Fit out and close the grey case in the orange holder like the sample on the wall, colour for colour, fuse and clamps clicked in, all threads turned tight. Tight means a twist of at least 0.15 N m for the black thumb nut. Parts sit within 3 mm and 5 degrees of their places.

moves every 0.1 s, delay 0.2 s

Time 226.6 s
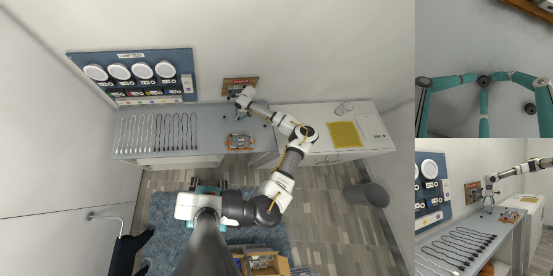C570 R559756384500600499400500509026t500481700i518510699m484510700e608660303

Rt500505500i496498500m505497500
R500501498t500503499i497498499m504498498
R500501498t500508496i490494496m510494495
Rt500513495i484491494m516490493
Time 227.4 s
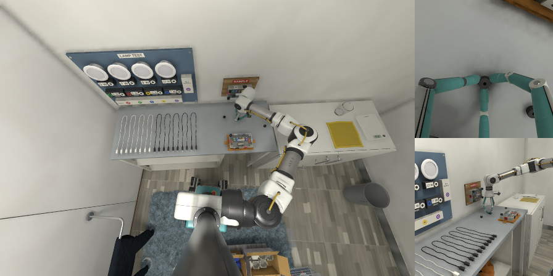C570 R559757384500600500400500509016t500486699i514508699m488507699e608661303

R500493498
R500486498500499500500t500509497m512493495
R501478496500494500500
R503471492500488500500
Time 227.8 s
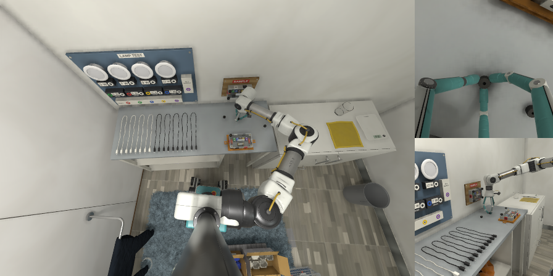C570 R559756384500600500400500509017t500486699i514508699m488507700e608660303

R506469486500477500500
R509470479500465500500e503489498
R512477472500452500500e508491493
R514484468500443500500e510495491
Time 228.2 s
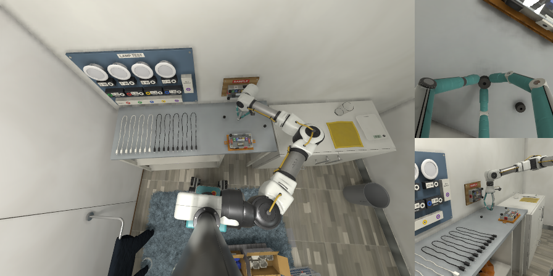C570 R560747381500600500400500493017t500486699i514508699m488507699e611656301

R516492465500438500500e511500490
R516496464500436500500t500511497i487493495m514492495e512502488
R516499463500435500500t500512496i485492494m516491494e512503487
R516500463499434500500t500513495i483491493m517490492e511504487
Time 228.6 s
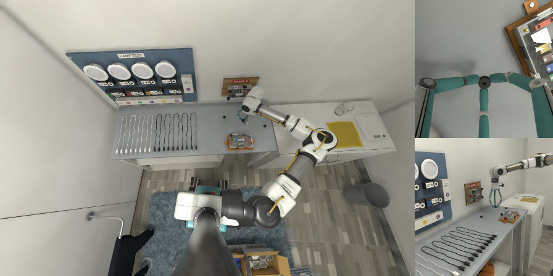C570 R565742371500600500424500435017t500486699i514508699m488507699e619652294

R516501463499434500500i483490493e511504486
R516501463499434500500e510503487
R515501465500438500500t500512496e510503486
R514500468500443500500e507502490
